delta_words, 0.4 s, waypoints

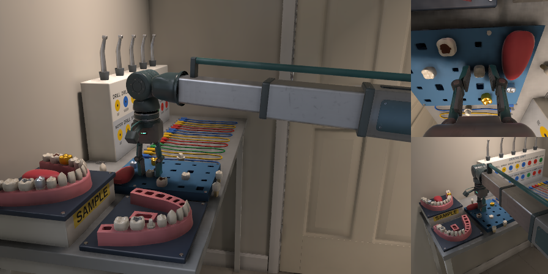R -151 351 840, 0 100 0, -98 0 19, 35. Base. Camera 1241, 0 30 96, 100 1 0

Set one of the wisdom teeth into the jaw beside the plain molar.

R right 0 close 15
